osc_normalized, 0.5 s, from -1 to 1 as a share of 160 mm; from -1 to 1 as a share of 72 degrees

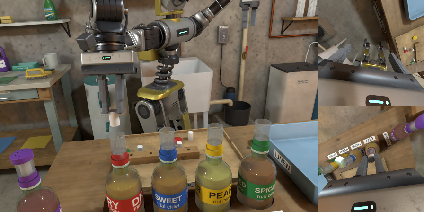R 343 -713 326, 15 -24 -96, -86 -52 0, 21. L 383 128 427, 0 0 -100, 0 -100 0, 110. Base. Camera 717 -1050 529, -55 74 -38, 82 57 -5

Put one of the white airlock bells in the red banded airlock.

[0.046, -0.030, -0.056, 0.000, 0.000, 0.000, 0.73, 0.000, 0.000, 0.000, 0.000, 0.000, 0.000, -1.00, 0.000, 0.000, 0.000]
